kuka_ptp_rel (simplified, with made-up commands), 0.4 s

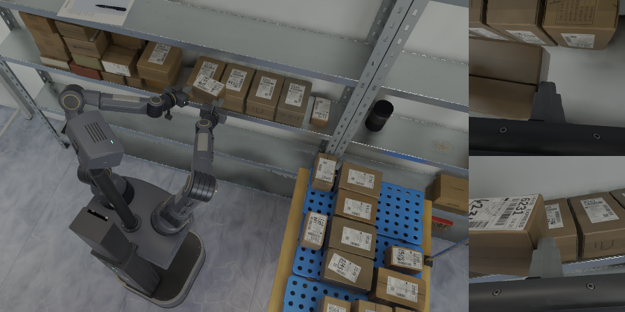R joints 8 4 25 114 69 -17 98, 556 -160 1257, 93 13 -34, 12 -99 -6, 0. L joints 1 27 49 105 70 -45 -85, 564 -7 1257, 91 -23 -34, 22 97 -7, 0. Torso joints 575. Base. Camera -343 -620 2583, 45 19 -87, 43 -90 2

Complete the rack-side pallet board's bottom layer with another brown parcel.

R: PTP_REL {A1 -0.05, A2 -0.03, A3 0.03, A4 0.03, A5 0.08, A6 -0.07, A7 -0.06}
R: GRIP(0.3)
L: PTP_REL {A1 0.06, A2 -0.09, A3 0.02, A4 0.07, A5 0.01, A6 0.05, A7 0.04}
L: GRIP(0.3)
SET_base({forward 4.8, left -16.2, turn_left -2.61})
